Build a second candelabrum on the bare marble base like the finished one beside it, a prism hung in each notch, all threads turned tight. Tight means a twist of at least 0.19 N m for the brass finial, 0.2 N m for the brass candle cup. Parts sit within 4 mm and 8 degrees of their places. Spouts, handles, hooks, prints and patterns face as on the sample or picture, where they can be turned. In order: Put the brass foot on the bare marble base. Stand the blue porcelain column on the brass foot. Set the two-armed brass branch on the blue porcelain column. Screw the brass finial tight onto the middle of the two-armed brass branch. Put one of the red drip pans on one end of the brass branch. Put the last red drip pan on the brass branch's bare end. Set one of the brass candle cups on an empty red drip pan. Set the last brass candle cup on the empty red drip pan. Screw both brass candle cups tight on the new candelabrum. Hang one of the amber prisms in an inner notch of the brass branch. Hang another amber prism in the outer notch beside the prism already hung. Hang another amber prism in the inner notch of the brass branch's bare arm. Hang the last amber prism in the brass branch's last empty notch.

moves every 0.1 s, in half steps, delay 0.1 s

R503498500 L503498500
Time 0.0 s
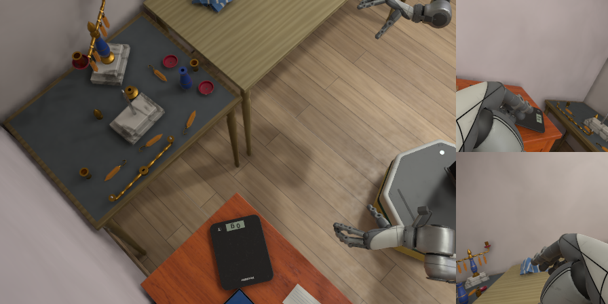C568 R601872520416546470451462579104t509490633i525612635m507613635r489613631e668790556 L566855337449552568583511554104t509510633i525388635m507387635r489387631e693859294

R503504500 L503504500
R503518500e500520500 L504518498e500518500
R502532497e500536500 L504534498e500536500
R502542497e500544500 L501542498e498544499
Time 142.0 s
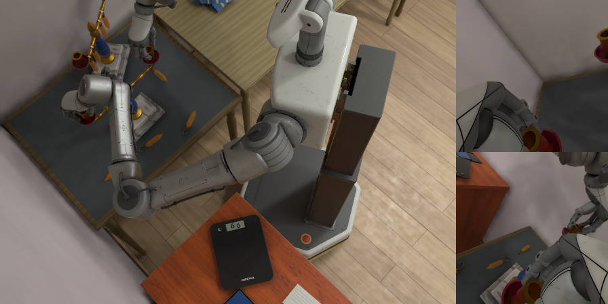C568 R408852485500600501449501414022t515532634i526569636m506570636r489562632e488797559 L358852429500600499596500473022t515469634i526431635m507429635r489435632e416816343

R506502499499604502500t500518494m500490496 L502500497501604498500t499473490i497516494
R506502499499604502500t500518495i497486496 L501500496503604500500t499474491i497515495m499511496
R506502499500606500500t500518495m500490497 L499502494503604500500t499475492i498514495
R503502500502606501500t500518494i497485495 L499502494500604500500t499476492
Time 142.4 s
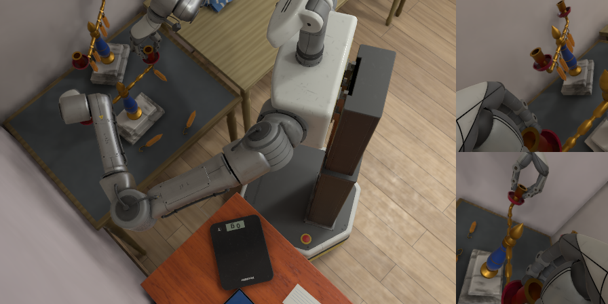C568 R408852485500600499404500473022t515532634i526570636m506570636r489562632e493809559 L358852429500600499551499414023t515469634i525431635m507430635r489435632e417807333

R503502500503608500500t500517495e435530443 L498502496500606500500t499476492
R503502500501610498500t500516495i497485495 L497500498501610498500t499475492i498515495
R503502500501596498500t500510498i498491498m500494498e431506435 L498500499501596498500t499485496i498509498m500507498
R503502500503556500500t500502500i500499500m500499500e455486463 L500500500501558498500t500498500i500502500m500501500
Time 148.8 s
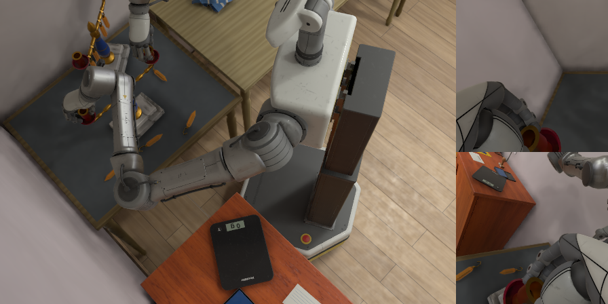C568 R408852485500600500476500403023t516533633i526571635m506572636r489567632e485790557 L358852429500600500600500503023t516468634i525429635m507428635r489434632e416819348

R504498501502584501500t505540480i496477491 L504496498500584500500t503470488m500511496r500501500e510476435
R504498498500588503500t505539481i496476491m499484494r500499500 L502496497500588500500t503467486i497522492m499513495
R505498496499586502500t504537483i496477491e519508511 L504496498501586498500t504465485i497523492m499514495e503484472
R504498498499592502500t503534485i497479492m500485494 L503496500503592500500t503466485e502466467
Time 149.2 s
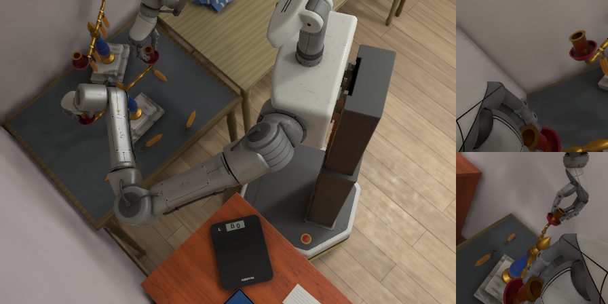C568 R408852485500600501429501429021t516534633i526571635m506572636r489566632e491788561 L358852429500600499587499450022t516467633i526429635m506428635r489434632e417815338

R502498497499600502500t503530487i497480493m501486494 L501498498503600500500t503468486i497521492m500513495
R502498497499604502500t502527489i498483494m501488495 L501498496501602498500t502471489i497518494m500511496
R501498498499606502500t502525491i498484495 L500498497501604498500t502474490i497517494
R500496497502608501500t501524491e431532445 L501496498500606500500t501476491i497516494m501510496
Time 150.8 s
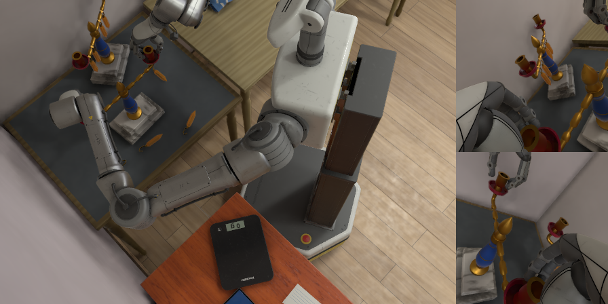C568 R409853485501600502403501476039t514524634i525578635m507579636r489577632e488796559 L358852429501600499548498412039t514476634i526421636m506421636r489423632e417806334

R499496504496406502500t500500501m500499500e500428500 L502500501500404503500e502530514
R499496504497416500500i500501500r500499500 L500500500500412503500t500498500r500501500e495538544
R499492502497418500500t500503500i500497500m500497500r500495500e472476480 L502496501499416502500t501495500i500504500m500504500r500505500
R500494500497416500500t501506500i500493500m500493500r500494500e465532477 L503500502500416500500t501495500i500506500m500506500r500506500e488528571
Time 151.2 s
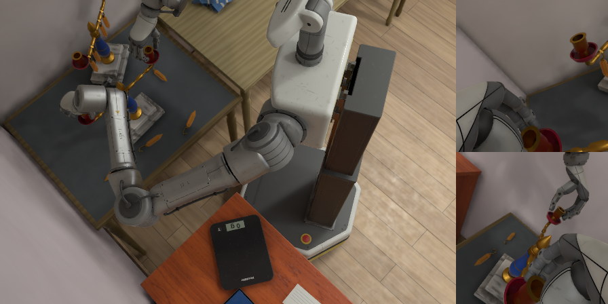C568 R408853486500600501440501420038t514523634i525578635m507578635r489577632e490782560 L358852429500600501593500464037t514475634i525422636m507422636r489423632e418815337

R501494498498420499500i500490500m500495500r500494500 L503498502499420502500t501495500i500506500m500506500r500506500
R501494498498444499500t501504500i500498500m500501500r500494500 L502496501497444500500t501496500i500501500m500506500r500505500
R505500496498474499500t501504500i500501500m500501500 L504502498497474500500t501496500m500501499
R506496499500496500500t501504500m500501500 L504498498497496500500t500493498i499506498m500503498r500504500
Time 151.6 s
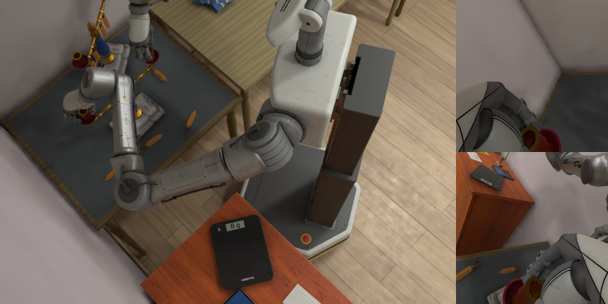C568 R408852485500600500485500401028t515529634i525573636m507574635r489569632e483788556 L358852429500600501599500511027t515471634i525427636m507428636r489431632e416819349

R504496498500512500500t500499500i500498500 L506498499498510499500t502475492i498516496m500508497
R503498500500542500500t501515495i499489497m500495498 L503498500500540500500t504462484i498524492m499514495
R503500500503572500500t503532487i498480493m500490496 L503498500500572500500t505459480i497527490m499516494
R504498498502584501500t505542480i497474490m499486495 L504498498500586500500t505459480i497526490r500501500e509478440
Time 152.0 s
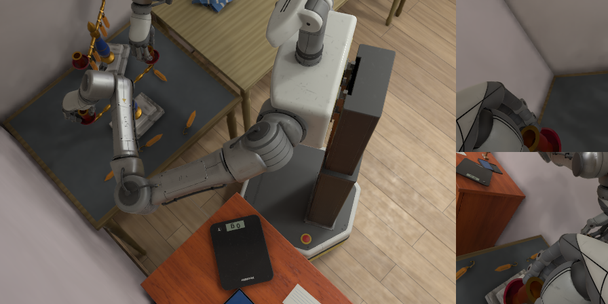C568 R408853486501600500465501406024t516533633i526572635m507574635r489568632e485787557 L358852429500600500600500491022t516468634i525429635m506429635r489434632e416819347

R504496498499584502500t505540481e524488515 L504498498502584501500t504463483i497525491m500514495r500502500
R504496498499584502500t505540480i495475490m500486495r500499500 L502498497502582501500t503467486i499523492m500513495
R504498495499592502500t504538482m500487496 L501498498501592498500t502470488i499521493m500512496
R501498496500604503500t504535484i495476491m500488496 L501498498500602497500t502474490i499519494m500511496
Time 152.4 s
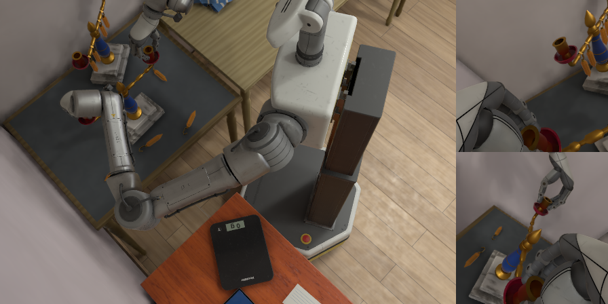C568 R409853485501600501412501453021t516534633i525571635m506573635r489567632e491788561 L358852429500600499568500427022t516467634i525428636m506429636r489436632e418812333

R500498497500608503500t503533485i497477492m500489496 L502500497501606498500t501477492i499517495m501510497
R501498498500608503500t503530487i497479493m501490497e445536460 L501500498500606500500t501480493i499515496m501509497
R500498497500608503500t502527489i497481494m501491497 L501498498500608500500t500481494
R500498497502608501500t502524491i497483494m501492497 L503498500501608498500t500483494i498513496m500508497
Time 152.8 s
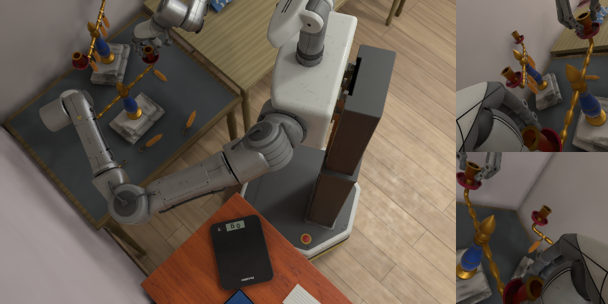C568 R408853485500600499405500530022t516534633i526571635m506573635r489567632e481797553 L357852429499600500496500400023t516468634i526428636m507429636r489436632e414806340

R500496500501580498500t501511497i499492498m500496499 L504498501501582498500t500492498i499506499m500504499
R502496501503542500500t500501500i500501500m499500500 L504498501498542499500t500499500i500499500m499500500
R503496500t500501500m499501500r500501500 L506498499497514500500t500499500m500499500r500499500
Rt500501499 Lt500499500i500499500m500499500
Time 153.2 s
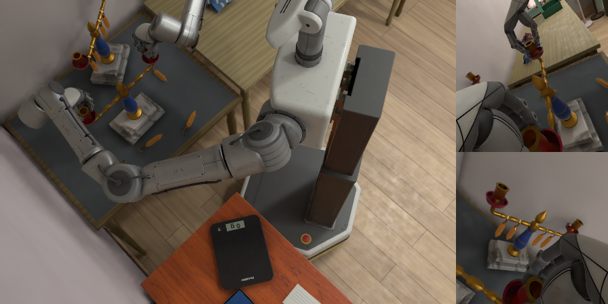C568 R408852485500600500423500564025t516532634i527572636m505573635r489567632e474800546 L357852429500600501459501409026t515470634i526427636m506428636r489436632e411805351

R503498500500500500500t500500499i500501500m500501500r500502500 Lt500500499i500499500m500499500r500498500
Ri500502500m500502500r500503500 L503498500t500501500i500498500m500498500r500497500
Rt499495500i499506500m501506500r500507500 Lt499505500i500495500m500494500r500493500
Rt499491501m501506500r500509500 Lt499507500m500494499r500490500
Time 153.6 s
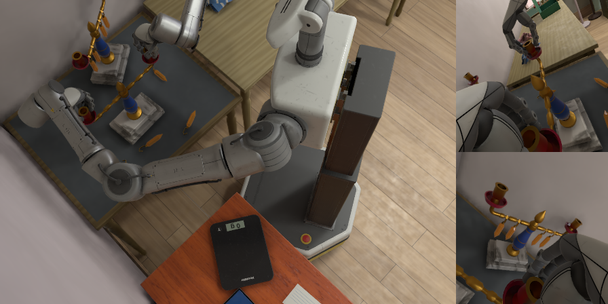C568 R408852484500600500423500564028t515531633i527574636m505575635r489570632e473800546 L357852429500600501458500409029t515471634i526426636m507426636r489433632e411805352

Rt499493501i499502500m501503500 Lt499505500i499498499m500497499r500490500
R503498502500490500500 L504498501500490500500t500501500r500494500
R503498502500450500500i499499500m500498500e534482535 L503498500498452499500m500501500
R503498502500410500500t500501500m500497500 L504498498497412500500
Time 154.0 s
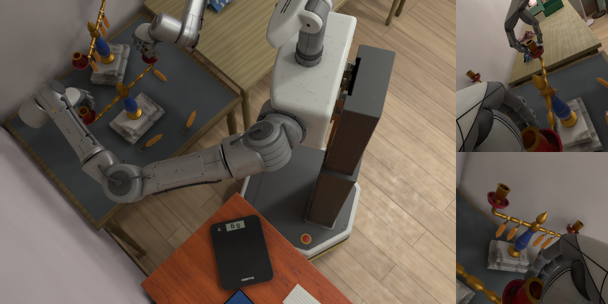C568 R408853485500600500418500558039t514523634i525578636m506580635r489578632e474800546 L357852429500600500465500406038t514476634i525423635m507422635r489422632e411805351

R506498502500390500500t500501500m500498500 L507498497499396502500
R506498502499386502500e569466555 L509498501503394502500
R503498502497388500500 L505498504503394502500
R500498503497390500500 L504500505503396502500
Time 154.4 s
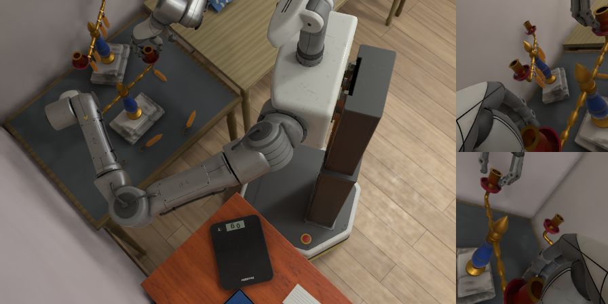C568 R409853485501600502402501482037t514524634i525578636m506577635r489578632e487793558 L358852428500600499539499408037t514476634i525423635m507422635r489422632e416805334

R499496504497402500500e504422501 L502500504503408502500
R499496504497416500500 L503498502502420501500
R499494502497424500500t500503500i500497500m500497500r500497500 L503498500499424502500t500498500i500501500m500502500r500503500
R500496500497422500500t501505500i500494500m500495500r500494500e473516483 L502498501499424502500t501495500i500505500m500506500r500506500
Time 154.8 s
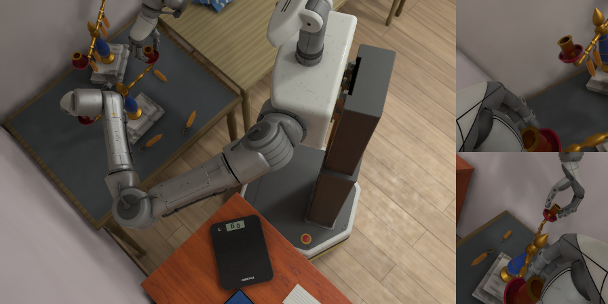C568 R408853486500600501436501423037t514524634i525577636m506577635r489578632e489779560 L358852429501600500587499451037t514476634i525423635m507422635r489422632e418811334

R501496498498420499500t501505500i500494500m500495500r500494500e464552479 L502498504499424502500i500508500m500505500
R504498498498432499500t501505500i500499500m500495500r500494500 L502498504499436502500t501496500i500506500m500505500r500506500
R504496498498460499500t501504500m501500500r500495500 L503498502499462502500t500497500i500498500m500505500r500505500
Rt501504500m500501499 L504498498t500494499i500502500m500501500r500505500
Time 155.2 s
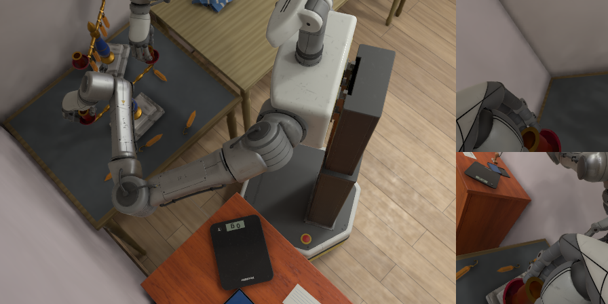C568 R408853486499600500482500402027t515530634i525574636m506573636r489570632e484784556 L358852430500600501600500498027t515472634i525429635m507428635r489429632e416815344

R505496496500500500500t501514496i499489497m500494498r500497500 L505498496499500502500t502477493i499512497m500505498
R504498498500520500500t503529489i498480494m499488496 L504498498500520500500t504462484i498522493m499511495
R501500498501554498500t503530488i498481494m500488496 L501498498498550499500t505459480i497524490m499514493
R501498498503578500500t504534485i498480493m500487495 L502498497500572500500t505459480i496525490m499516493
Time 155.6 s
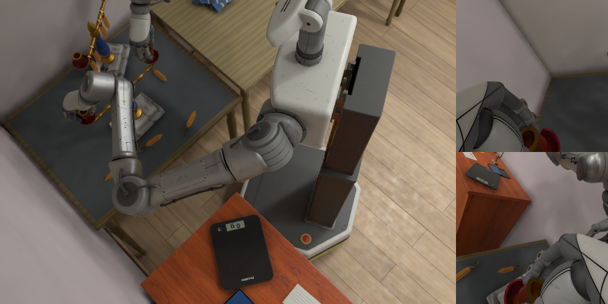C568 R408853486500600500474500403023t516533634i525571635m506573635r489567632e484785556 L358852430500600500600500490023t516468633i526430635m506428635r489433632e416816345

R503498500502582501500t504536483i498478492 L502496497500578500500t505460481i496524491m500516494r500502500
R503498500499578502500t504536483i497478492m499486495e519486511 L501496496500576500500t504462483i498524491m500515494e505470462
R504498498499576502500t503533485i496479493m499486495 L500498497500574500500t503465485i499523492m500515495
R502498497499586502500t503531487i497481494m499487496 L500498497501582498500t503468487i498520493m500513495
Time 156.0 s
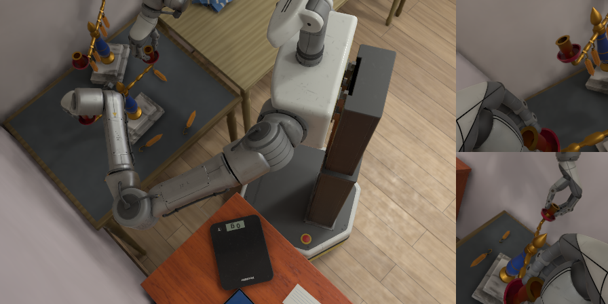C568 R408853485501600500420501440022t516534634i525571635m506573635r489566632e490780560 L358852429500600499575499434022t516468634i526431635m506428635r489435632e418809333

R501498498499600502500t502527489i498482494m500488496 L500498497501594498500t502472489i497517494m500512496
R501498498502608501500t502525490i498483494 L498498496500600500500t502475491i497515495m500511496
R500498497502610501500t502523491i497484495m500489496e438538455 L498498496500604500500t501477492i497514496
R500498497500610500500t501521492i498485495 L497498498501606498500t501478493m499510497
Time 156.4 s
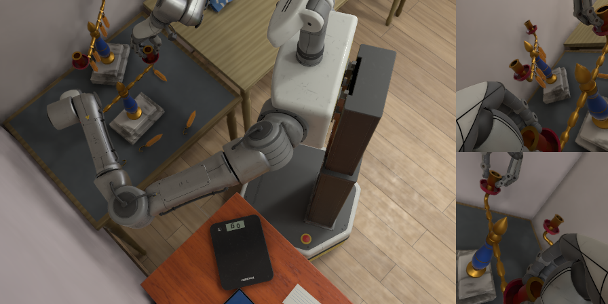C568 R408853485500600499401500513023t516533634i525571635m507573635r489566632e484791556 L358852429500600499512499401023t516468634i525430635m507428635r489435632e415803337

R500498500501608498500t501519494i498488496m500491497e422524431 L498498499501604498500t501481494i498512496m499509497
R502498501504576498500t500508498i499495499m500496499 L500498500503574500500t500492498i500505499m500504499
R504498501504536498500t500501500i500501500m500501500 L502498501501536498500t500500499i501500500m501500500
Rt500501499r500501500 Lt500501500m501499500r500499500
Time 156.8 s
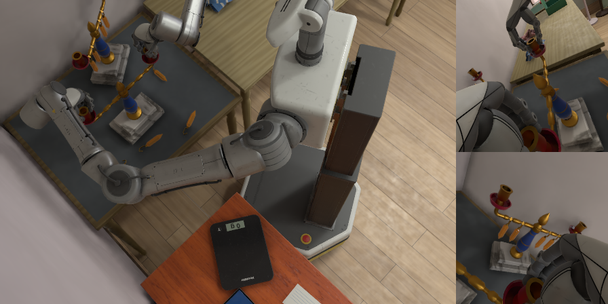C568 R408853485499600499421500562024t515531634i525570635m507573635r489566632e474795547 L358852429500600501461501408024t515469634i525429636m506428636r489435632e412802349

R504498501501494498500t500501499i500501500m500501500r500502500 L504498501499494502500i500500499r500498500
R503498502500458500500t500500499i500501500m500501500r500502500e524486525 L503498500499458502500i499499500m500499500r500498500
R504498501500416500500t500499500i500502500m500503500r500503500 L503498500499420502500t500501500i499498500m500498500r500497500
R506498502500396500500t499494500i500506500m500506500r500507500 L506496499500402500500t499506500i499494500m500494499r500493500
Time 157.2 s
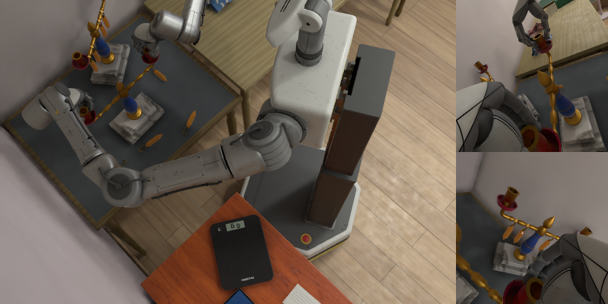C568 R408853485500600500411500546028t515530633i526573635m507575636r489568632e475794548 L357853429500600499479499402028t515470634i525427636m507425636r489433632e412803347

R505496504500392500500t499493500i499505500m500504500r500509500e566474553 L507496500502400501500i499494499m499494499r500490500
R505498504499392502500t499495501i499503500m499501500 L505498504502400501500m499497500r500491500
R502498504497392500500i499500500m499498500e537444524 L504498505502400501500i500500501m500501500
R500498503497402500500e509422501 L502496504503408502500e506528502
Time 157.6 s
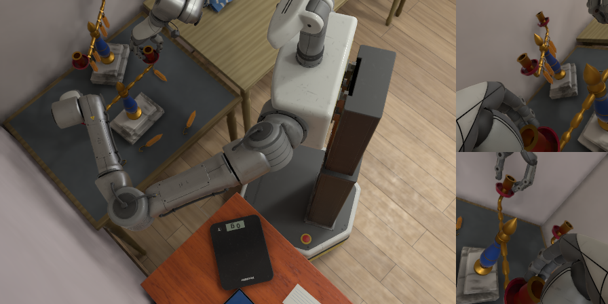C568 R409853485501600501408502460039t514523634i525578635m506579636r489578632e490784560 L358852429501600499558498419039t514476634i524421635m506421635r489422632e417804332

R499496502497416500500t500501500m500499500 L503498502503420502500i500502500m500502500
R499496502497426500500 L503500500500430503500
R499494502499428502500t501505500i500496500m500496500r500495499e476492482 L502498501499430502500t500497500i500505499m500503500r500504500
R500496500499422502500t501506500i500493500m500495500r500494499e477558491 L503498502499426502500t501494500i500506500m500506500r500506500
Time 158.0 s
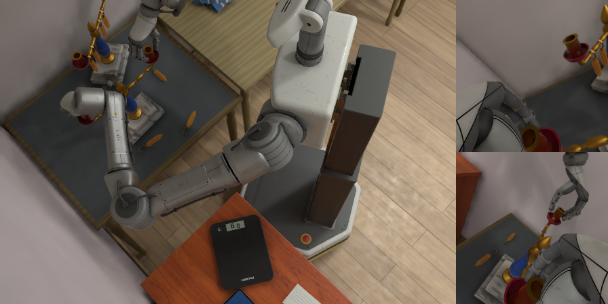C568 R408853486500600501445501416036t514525634i524577636m506577636r489577632e487774557 L358852429500600500593500462036t514476634i525424635m506423635r489423632e416810336

R503496500497420500500t501505500i500495500m500495500r500494500e465582484 L502496504499424502500t501491500i500504500m500505500r500506500
R503496500497440498500t501505500i500494500m500495500r500496500 L502496504499444502500t500497500i500498500m500505500r500506500
R504496498498470499500t501504500i500499500m500499500r500496500 L502498501500472500500t500501500m500499500r500505500
R505498496500492500500t500504499i500495499m500498499r500496500 L504498498498492499500t501488497i499508498m500504498
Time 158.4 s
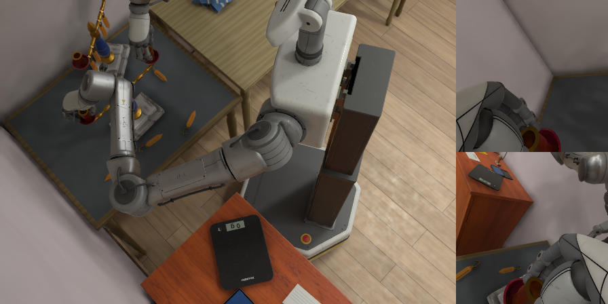C568 R408853486500600500484500401027t515530635i525573636m506573636r489570631e483784555 L358852430500600501600500500028t515471634i525425635m507427636r489430632e415813344

R504498498500506500500t502521493i499487496m500493497 L505496496497506500500t503471490i498519495m500509497
R503498500500534500500t504536485i498479493m500489496 L504496498499532502500t505459481i498526491m499514495
R503498500502566501500t504537483i497479492m500488495 L502496497500562500500t504461481m499515494
R503498500502580501500t503532487i497480493m500488496r500498500 L502496497500576500500t505460481i497524491m500516494r500502500
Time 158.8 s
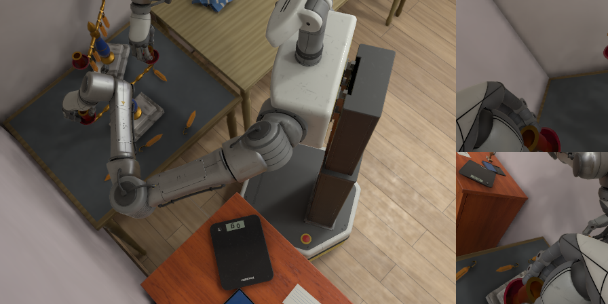C568 R408853486500600500461501408023t516533634i525571636m506573635r489567631e486781557 L358852429500600499598500478022t516466633i526429635m506428635r489432632e416812340

R501498498500578500500t504534486i497478492m500486495e522470511 L501496498502576501500t504461481e509474457
R501498498500574500500t503532486i498479492m500487495 L500496500503572500500t504463482m500516494
R504498498499578502500t503531488i498481494m499488496 L501496498501574498500t503465484i498523492m500515494
R504498498499590502500t503528489i497483494m499489496 L501498498500586500500t503467486i498522493m500514495
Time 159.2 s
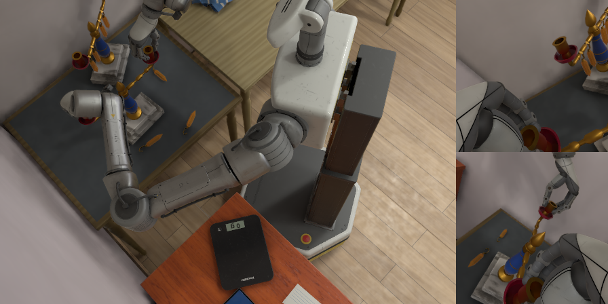C568 R408853485501600501422501438023t516533634i526570635m507573635r489565631e489778559 L358852429500600500576500435022t516466633i524429635m506428635r489434632e417807333

R504498498499600502500t502526491i497484495e479556492 L501498498500596500500t503468487i498521493
R501498498502606501500t502524491i497484495m500490496 L501498498501598498500t502470487i497519493m500513495
R501498498502606501500t502522492i498485495m500490497 L501498498501600498500t502473490i497518494m500512496
R501498498502608501500t502522492e428524443 L503498500500604500500t502474490i496517494
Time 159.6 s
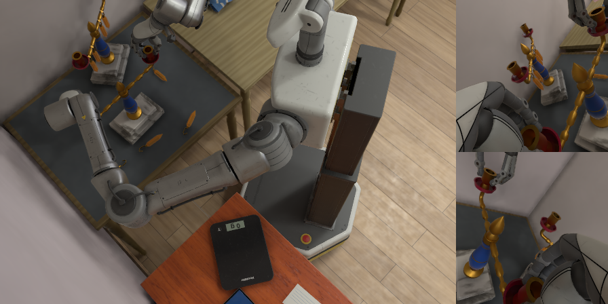C568 R408853485500600499401500517023t516533634i525571636m507573636r489565631e483791555 L358852428500600500508500400022t516466633i527429635m507428635r489434632e415801337

R500498500501604498500t501517495i498489497m500493498 L502496501500598500500t501481493i497513496m500509497
R503496500501570498500t500506498i499496499m500498499 L503496502501566498500t500493498i499504499m500503499
R504496501503530500500t500501500i500501500m500501500 L504496501500530497500t500499500i501500500m500500499
Rt500501500r500501500 L506496502497510500500t500499500i501499500m500499500r500499500
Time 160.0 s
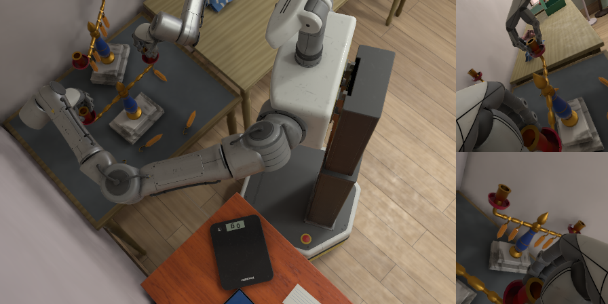C568 R408853485499600499422500563025t515531634i525571636m507573636r489565631e474794547 L357852429500600501460501408024t516468633i526429635m507427636r489434632e411801349

R504498501501502498500t500501500i500501500m500501500r500502500 Lt500500499m500499500r500498500
Rt500500499i500501500m500501500r500502500 Lt500500499i500499500m500499500r500498500
R503498500501500498500t500498500i500503500m500503500r500504500 Lt500501500i500497500m500497500r500496500
Rt499493500i499506500m500506500r500508500 Lt499506500i500495500m500495500r500492500
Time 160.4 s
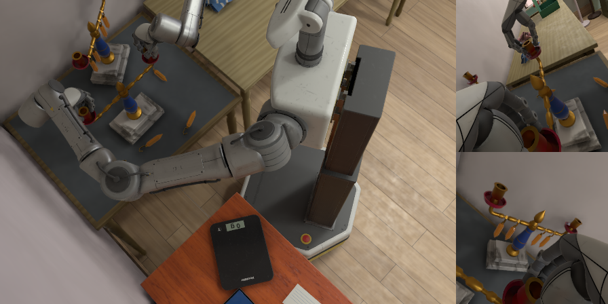C568 R408852485500600500423500564028t515530634i526573636m507575636r489567631e473794546 L358852429500600500458500409028t515470633i527427635m507425636r489432632e411801351

Ri499505500m500504500r500510500 Lt499507501i499496500m500496500r500490500
Rt499496500i499502500m500501500 Lt499505501m500499500r500493500
R503500500500474500500t500499500m500498500 L503498500500478500500i499500500m500501500
R503500500500430500500i500499500 L503498500500438500500i499500500
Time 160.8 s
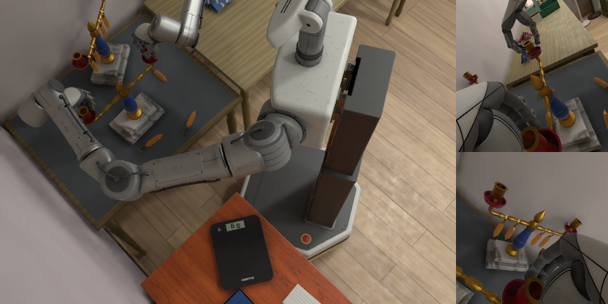C568 R408852485500600500422500562039t514524634i525578636m507579636r489577631e472794546 L357852429500600500460500408038t514477634i526423635m507421636r489422632e411801351

R506498502500400500500e569478562 L504498498500410500500t500499500
R508496503499390502500 L507496497502400501500
R505494504497388500500 L507496500502400501500
R504498505497390500500e545448530 L506498502502402501500
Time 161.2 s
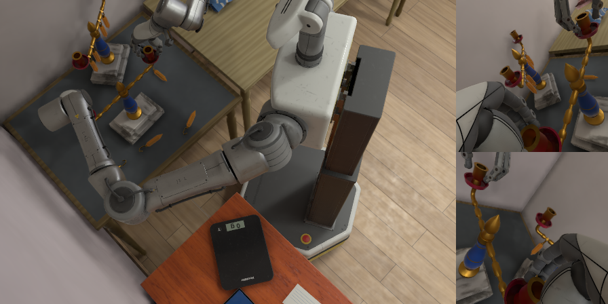C568 R409853485501600501401501485038t514524634i525577636m507577636r489578631e487788559 L358852428501600499533498406037t514476634i525423635m507422636r489422632e416800333

R499498504497398500500 L502500504503410502500
R499496504497414500500m500500499e494420488 L503500502502424504500
R499496502497426500500 L503500500500434503500
R498494503499430502500t500502500i500497500m500497500r500498500e477474481 L503496500502436501500t500497500i500502500m500503500r500503500
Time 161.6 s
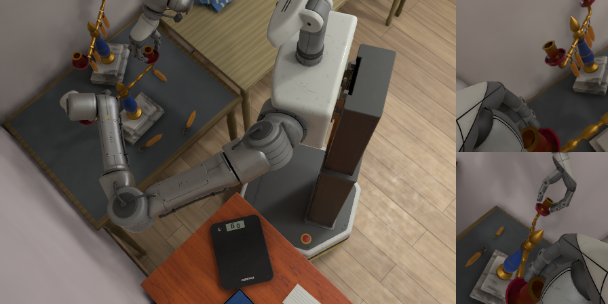C568 R408853485501600501427501432038t514524634i525577636m507577635r489578631e489776559 L358852429500600500576500435037t514476634i525423635m507422636r489422632e417803332

R499494502499426502500t501506500i500494500m500493500r500495500e474542488 L502498501500432500500t501495500i500505500m500506500r500506500
R503496500498422499500t501509500i500494500m500495500r500495500e471580489 L503500502499430502500t501495500i500505500
R504498501498432499500t501504500i500494500m500495500r500495500 L502498504499440502500t501495500i500505500m500506500r500506500
R504498498498458499500t501504500i500499500m499500500r500495500 L502498501499462502500t501496500i500499500m500501500r500505500
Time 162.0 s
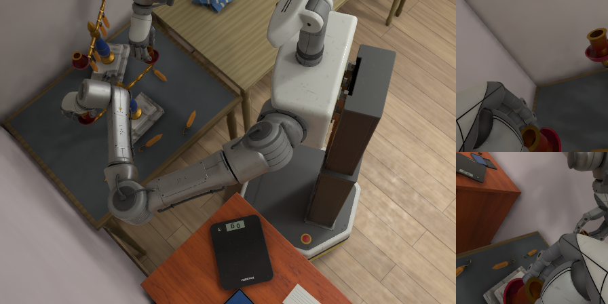C568 R408853486500600500478500402027t515530634i525573636m507573636r489572631e483783556 L358852429500600501599500483027t515471634i525428635m507427636r489428632e415808340

Rt501513496i499490497m500495498r500494500 Lt500495499i500502500m500502499r500505500
R506496499500500500500t503530489i498481493m500491496 L505496496497500500500t502477493i499512497m500507497
R503498500500522500500t505541481i497475490m500487495 L504496498498520499500t504463484i498521493m499513495
R503498500501552498500t505539481 L503498500500546500500t505460481i497523491m499515494
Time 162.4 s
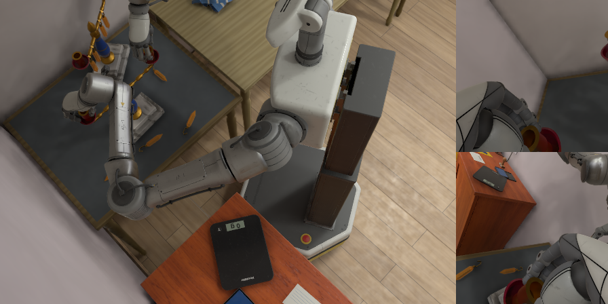C568 R408853486500600500479500402023t516532634i525571635m507571635r489566631e483784556 L358852429500600500599500484023t516468634i525430635m507428636r489433632e415808341

R504498501502574501500t504539482i497475490m499487495r500499500e525460516 L502496497500566500500t504461482m499515494
R504498498502578501500t504536484i497475491 L502496497500570500500t504464484i497522492r500502500
R504498498499576502500t503534485m500488496r500499500e517480507 L501496498502568501500t503466485i497521492
R504498498499576502500t503532487i497478493 L501496498502566501500t503469487i497519493m501514495
